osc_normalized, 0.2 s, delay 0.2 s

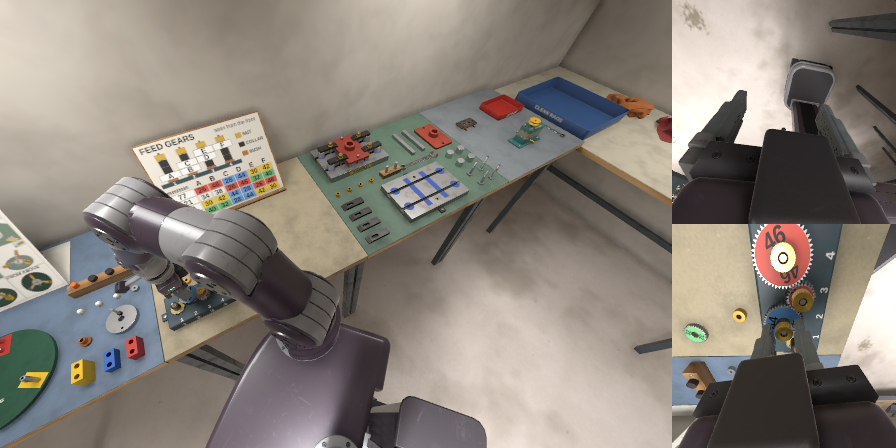R 476 -212 82, 0 0 -100, -84 54 0, 28. L 357 284 237, 0 0 -100, 0 -100 0, 94. Base. Head -72 54. Camera -35 -69 827, 17 -55 -81, -95 -30 0

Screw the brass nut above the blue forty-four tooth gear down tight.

[0.001, -0.001, 0.001, -0.001, 0.000, 0.692, 0.41, 0.000, 0.000, 0.000, 0.000, 0.000, 0.000, -1.00, 0.000, 0.000, 0.000, 0.000, 0.000]
